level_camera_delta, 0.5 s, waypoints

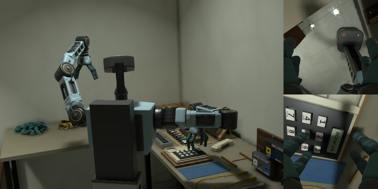R 279 760 1913, 1 100 1, 85 -1 52, 75, tips 19 -47 131, 19 44 132, -19 44 131, -19 -44 131. L -369 366 2153, 0 100 0, 98 0 -22, 112, tips 19 66 131, 19 -66 131, -19 -66 131, -19 66 131. Base. Camera 836, -1 22 97, 100 6 0

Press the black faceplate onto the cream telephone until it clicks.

R472497492499410501510t500496500i500506499m500506499r500494499 L500500500500500500500 B500500500
